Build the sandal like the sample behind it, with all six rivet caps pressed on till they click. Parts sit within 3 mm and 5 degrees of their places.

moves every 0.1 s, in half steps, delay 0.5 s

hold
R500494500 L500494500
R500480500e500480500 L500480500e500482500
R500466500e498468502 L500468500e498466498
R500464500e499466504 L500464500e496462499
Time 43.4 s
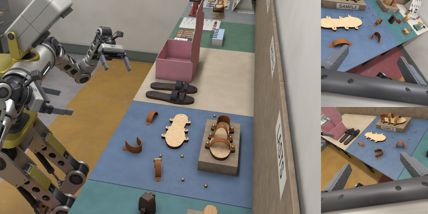C532 R425660515572548550552511415110e364699463 L457685629537548420421471446110e401720686

R500476500e500476502 L500474500e498472500
R500488500e500488500 Le500488500
L500498500
hold
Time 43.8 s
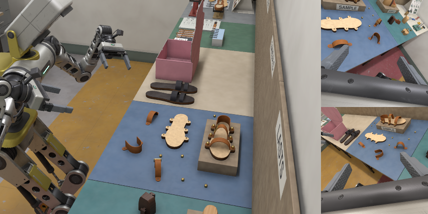C532 R425659515572548550552511415110e364697463 L457683629537548420421471446110e402719686

hold
R500500500
B505500502
B517500506
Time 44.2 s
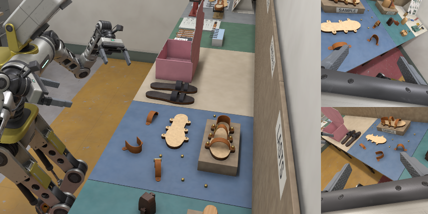C532 R425653515572548550552511415110e364691463 L457678629537548420421471446110e401713686

B529500509
B532500510
B522500507
B510500498
B507500481
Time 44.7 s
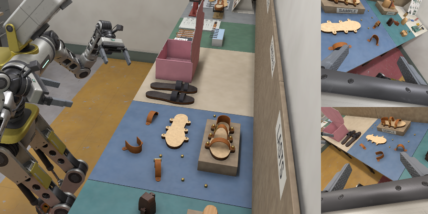C532 R426653515572548550552511415110e365691463 L458677630537548420421471446110e402713686

B513500462
L504502497 B521499449
R502500498 B523499446
R500500498 B521499453
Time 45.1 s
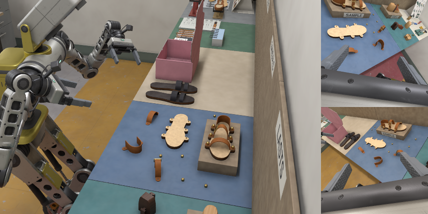C532 R440653516571548552554511417110e379691463 L469678631539548421422471444110e411713687

B514500468
B506500486
R501500502 L499498503
hold
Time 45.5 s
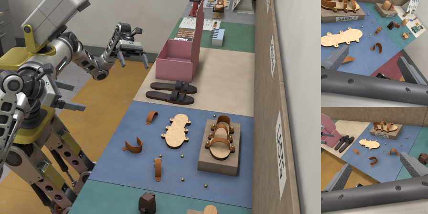C532 R437653509576548543544511411110e373691463 L480678619529548417416471454110e426713682

L501500502
hold
hold
L501500502
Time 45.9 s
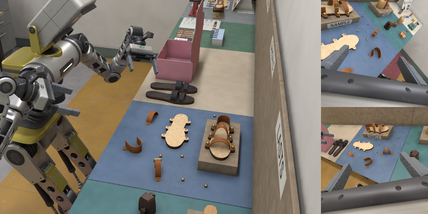C532 R436653503580548537537511408110e367691463 L487678610522548415413471461110e442713676

L511496515504494501500
L525494532511486501500
L538498551516480499500
L547504564521476499500
L551512571523472501500
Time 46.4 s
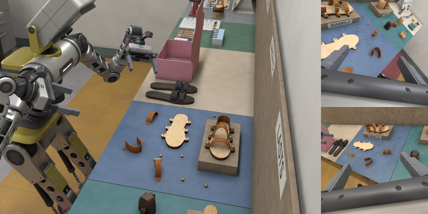C532 R436653503579548537537511408110e367691463 L487678611523548415413471460110e441713676

L551520571524472502500e485456549
L551532569523472505500e480460547
L548540568523472507500e483472531
L545550565523474507500
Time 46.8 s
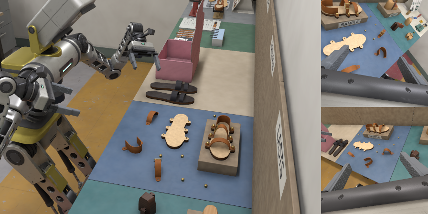C532 R436653503579548537537511408110e367691463 L492677617530554421417474451110e442709680

L539558561523474507500
L535568554522472509500
L529572547521474512500
L520572535518476511500
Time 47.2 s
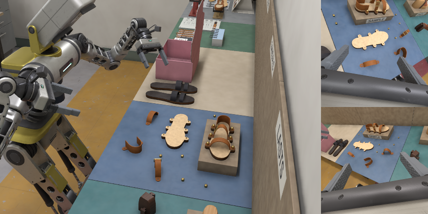C532 R436653503579548537537511408110e367691463 L501680630542565437427482434110e440700689

L512566523516480509500
L504552513511484509500
L500536506508490506500
L499518503505494503500
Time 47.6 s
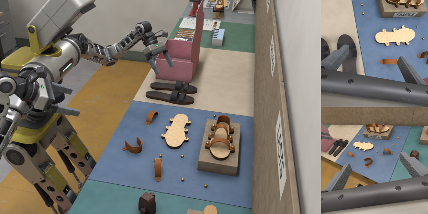C532 R436653503580548537537511408110e367691463 L512694645549578461445492417110e437698693

L500506500
hold
hold
hold
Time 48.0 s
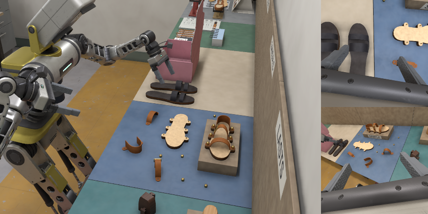C532 R436653503579548537537511408110e367691463 L515708651547586478459499409110e435698693

hold
R504500499502500499500
R505500496506500500500
R509500495508498499500e509512503
R513498494510498499500e516514503
R516498492513498500500e518516502
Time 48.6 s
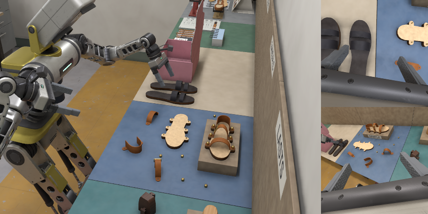C532 R436653503579548537537511408110e367691463 L515710652546586481461500408110e435698693

R518500492516498499500e517520507
R524502490518496498500e518524511
R528502490518496498500e523524511
R534502493521496499500e529526511
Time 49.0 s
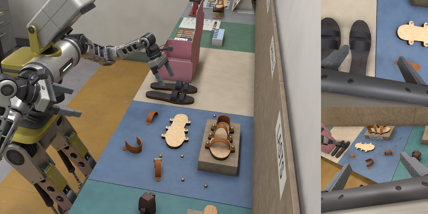C532 R437653503579546540538515409110e368693463 L515710652546586481461500408110e435698693

R539506495523494501500e534528512
R543508496525492500500e537530515
R549510501523492501500e542530518
R555512507524490502500e549528519
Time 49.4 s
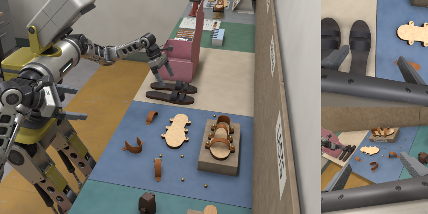C532 R442653501579540547540526412110e371697465 L515710652546586481461500408110e435698693

R560514516524488502500e554526522
R565516524522486503500e556526523
R569518536520484504500e561522524
R573520547519482506500e566518526
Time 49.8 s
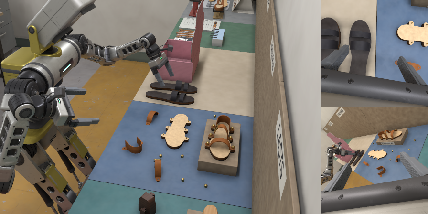C532 R451654500576530558544541420110e378703467 L515710651546586481461500408110e435699693

R575520561517482507500e569514530
R574518574513480506500e572508533
R572518588509478508500e573504535
R568518602504476507500
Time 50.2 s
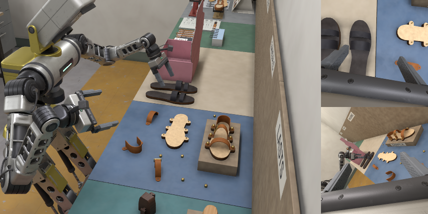C532 R464657504569521569551554433110e390708472 L515710652546586481461500408110e435698693

R562520614500476506500
R553520626496476506500
R545522633491474505500
R534524638487474504500e571474542
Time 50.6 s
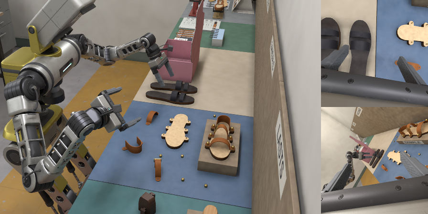C532 R480662518556516581557564448110e405711478 L515710651546586481461500408110e435698693

R524528640484476503500e566468539
R512534637479478501500e562466540
R505540633474478498500e559462543
R498544625471480495500e555458545
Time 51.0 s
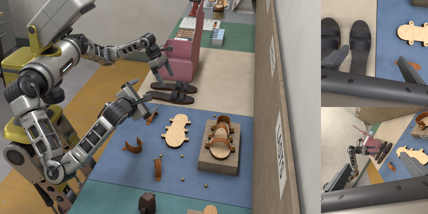C532 R493666544539520590562567459110e421709486 L515710652546586481461500408110e435698693

R493550616470480493500e548458543
R488554603468482492500e544456542
R486558591467484490500e539456540
R488560576466486488500e534456537
